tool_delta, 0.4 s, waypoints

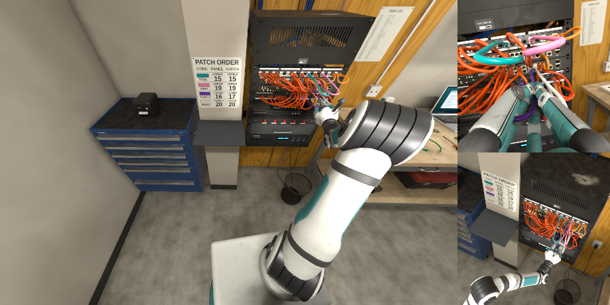R 475 397 725, 11 -12 99, 47 88 6, 2, tips 0 -9 149, 9 -3 152, 6 7 151, -4 8 151, -7 -2 151. Base. Camera 1622, 0 73 69, 100 0 0

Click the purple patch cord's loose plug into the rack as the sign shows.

R501501497499501500564t500538468i446517449m466455448r531455449l552516450 B500500500
